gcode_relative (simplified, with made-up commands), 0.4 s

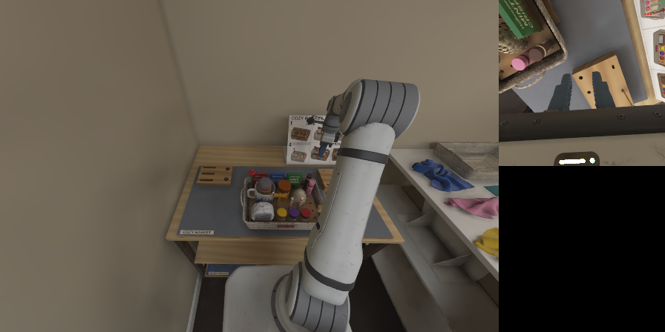R 601 -211 243, 0 0 -100, 91 -41 0, 28. Base. Camera 6 147 748, 71 -2 -70, -3 -100 0

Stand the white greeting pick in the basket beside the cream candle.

G91 G1 X24.0 Y-95.8 Z-1.3 A0.1 B0.4 C11.2 S27.7
